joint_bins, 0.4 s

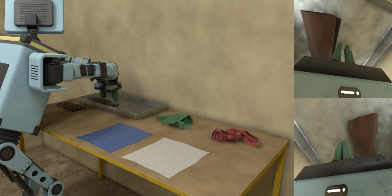R joints 111 -4 -102 35 90 -72 -49, 676 -32 836, 16 -1 -99, -99 0 -16, 4. L joints 116 7 -111 50 97 -67 -47, 673 92 837, 16 -1 -99, 99 0 16, 11. Torso joints 406. Base. Camera -660 -1459 1366, 74 62 -26, 65 -76 1

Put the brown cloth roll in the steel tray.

121 124 128 119 125 132 124 16 121 125 128 122 125 131 126 17 128 128 128 128
